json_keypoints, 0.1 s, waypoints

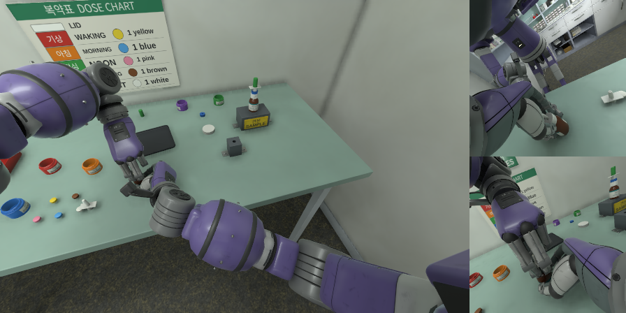R 533 135 884, 42 71 -57, 86 -50 1, 16, tips 15 25 124, 15 68 125, 7 45 63, -11 43 56. L 535 140 920, 0 -1 -100, 96 27 0, 16, tips 15 -30 124, 24 -61 126, 7 -61 125, -10 -42 56. Base. Head -16 47. Camera 160 -22 1321, 65 -19 -73, -28 -96 0
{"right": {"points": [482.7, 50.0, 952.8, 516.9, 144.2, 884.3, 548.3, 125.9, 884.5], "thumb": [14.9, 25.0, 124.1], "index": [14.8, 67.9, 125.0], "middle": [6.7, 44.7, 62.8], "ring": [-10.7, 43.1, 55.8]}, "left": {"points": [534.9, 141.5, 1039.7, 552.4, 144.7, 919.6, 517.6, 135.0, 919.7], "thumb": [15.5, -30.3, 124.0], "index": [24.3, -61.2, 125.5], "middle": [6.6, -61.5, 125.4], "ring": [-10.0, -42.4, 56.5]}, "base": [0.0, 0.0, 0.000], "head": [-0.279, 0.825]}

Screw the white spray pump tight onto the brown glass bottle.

{"right": {"points": [482.5, 49.8, 953.5, 522.9, 140.4, 885.1, 541.7, 129.5, 885.2], "thumb": [16.1, 41.1, 120.2], "index": [17.6, 51.9, 120.2], "middle": [6.7, 44.8, 62.7], "ring": [-10.8, 43.1, 55.8]}, "left": {"points": [534.4, 140.5, 1039.6, 545.0, 138.2, 919.7, 523.7, 141.9, 919.6], "thumb": [17.5, -54.7, 115.2], "index": [21.6, -48.1, 120.4], "middle": [5.8, -49.2, 120.0], "ring": [-10.0, -42.4, 56.4]}, "base": [-0.1, -0.2, 0.000], "head": [-0.262, 0.821]}
